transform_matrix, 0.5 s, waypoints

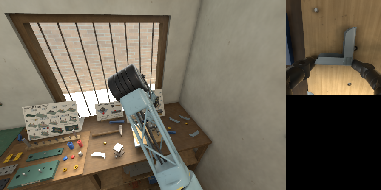R 678 -28 96, -1 0 -100, -100 -2 1, 71, tips 0 -49 176, 30 117 163, 0 46 178, -30 116 165. Base. Head -12 33. Camera 27 185 871, 82 -18 -55, -21 -98 0
matrix: 0.019 -1.000 -0.005 0.678 -1.000 -0.019 0.000 -0.028 -0.001 0.005 -1.000 0.096; gripper: 0.071; thumb: 0.000 -0.049 0.176; index: 0.030 0.117 0.163; middle: 0.000 0.046 0.178; ring: -0.030 0.116 0.165
base: 0.000 0.000 0.000
head: -0.212 0.584

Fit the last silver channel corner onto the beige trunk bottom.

matrix: 0.087 -0.996 -0.003 0.680 -0.996 -0.087 0.001 -0.034 -0.001 0.003 -1.000 0.145; gripper: 0.056; thumb: 0.000 -0.040 0.175; index: 0.030 0.101 0.173; middle: 0.000 0.033 0.177; ring: -0.030 0.108 0.170
